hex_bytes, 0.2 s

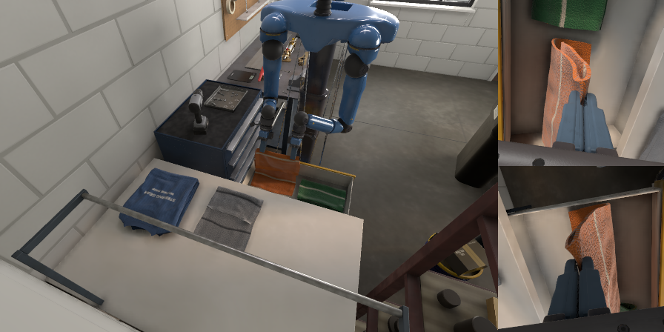R 61 984 1035, -12 94 -32, 34 34 88, 6. L 230 983 971, -12 94 -32, -33 -34 -88, 5. Base. Camera 1902, -1 74 68, 100 2 0

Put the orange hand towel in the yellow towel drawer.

8068D487979E7F6806ECC7FF73287C8587FF7FEF44800800800
